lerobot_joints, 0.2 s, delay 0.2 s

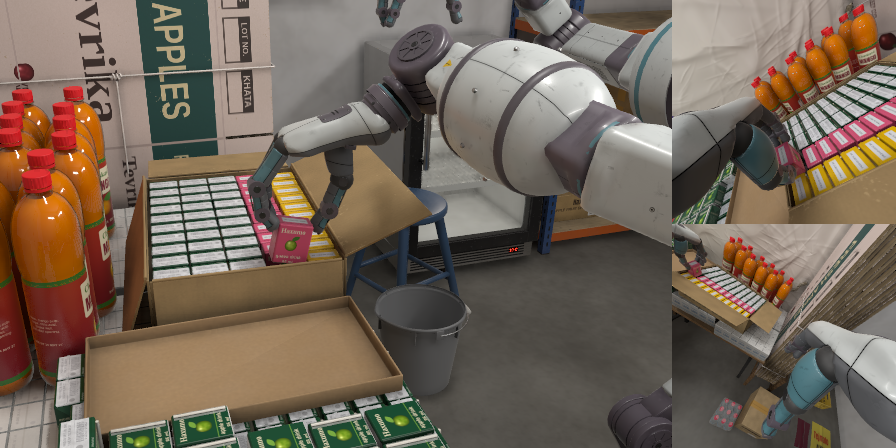R joints -25 79 107 119 96 -98 19, 451 -559 428, 0 0 -100, 100 0 0, 119, tips 21 -14 152, 30 130 154, 6 130 155. L joints 129 28 -85 106 45 -83 78, 823 -43 258, 25 -1 -97, -97 1 -25, 42, tips 21 -27 153, 34 -90 154, 9 -90 154. Torso joints 316. Base. Camera 992 775 622, -24 -88 -41, -96 26 0
{"right_j1.pos": -25.1, "right_j2.pos": 78.9, "right_j3.pos": 106.7, "right_j4.pos": 119.3, "right_j5.pos": 96.2, "right_j6.pos": -98.2, "right_j7.pos": 18.8, "right_grip.pos": 100, "right_thumb_x.pos": 21.3, "right_thumb_y.pos": -13.6, "right_thumb_z.pos": 151.9, "right_index_x.pos": 29.9, "right_index_y.pos": 129.6, "right_index_z.pos": 153.6, "right_middle_x.pos": 5.8, "right_middle_y.pos": 130.3, "right_middle_z.pos": 154.5, "left_j1.pos": 128.8, "left_j2.pos": 27.9, "left_j3.pos": -85.1, "left_j4.pos": 105.5, "left_j5.pos": 45.3, "left_j6.pos": -83.4, "left_j7.pos": 77.9, "left_grip.pos": 35, "left_thumb_x.pos": 21.4, "left_thumb_y.pos": -27.2, "left_thumb_z.pos": 152.8, "left_index_x.pos": 33.7, "left_index_y.pos": -89.6, "left_index_z.pos": 154.1, "left_middle_x.pos": 9.0, "left_middle_y.pos": -89.7, "left_middle_z.pos": 154.4, "t1.pos": 315.5, "forward.pos": 0.0, "left.pos": 0.0, "turn_left.pos": 0.0}

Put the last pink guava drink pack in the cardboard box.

{"right_j1.pos": -25.0, "right_j2.pos": 78.9, "right_j3.pos": 106.8, "right_j4.pos": 119.3, "right_j5.pos": 96.2, "right_j6.pos": -98.4, "right_j7.pos": 18.9, "right_grip.pos": 100, "right_thumb_x.pos": 21.2, "right_thumb_y.pos": -13.5, "right_thumb_z.pos": 151.9, "right_index_x.pos": 30.0, "right_index_y.pos": 129.5, "right_index_z.pos": 153.6, "right_middle_x.pos": 5.7, "right_middle_y.pos": 130.2, "right_middle_z.pos": 154.5, "left_j1.pos": 127.8, "left_j2.pos": 25.3, "left_j3.pos": -83.3, "left_j4.pos": 96.5, "left_j5.pos": 56.5, "left_j6.pos": -83.8, "left_j7.pos": 70.5, "left_grip.pos": 23, "left_thumb_x.pos": 21.7, "left_thumb_y.pos": -35.9, "left_thumb_z.pos": 151.2, "left_index_x.pos": 33.2, "left_index_y.pos": -86.0, "left_index_z.pos": 153.5, "left_middle_x.pos": 8.5, "left_middle_y.pos": -85.2, "left_middle_z.pos": 153.3, "t1.pos": 314.7, "forward.pos": -0.1, "left.pos": 0.0, "turn_left.pos": 0.0}
